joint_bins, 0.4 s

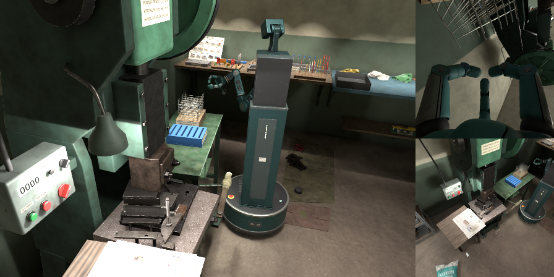R joints -40 29 123 55 -108 -72, 218 421 1049, -69 72 -2, -43 -40 81, 16, tips 0 -16 137, 14 8 137, -14 8 136. Torso joints 545. Base. Camera -1938 212 1754, 88 8 -47, 11 -99 3

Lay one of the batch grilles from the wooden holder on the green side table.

103 169 51 119 135 20 28 128 128 128 128 128 128 128 128 128 128 128 128 128
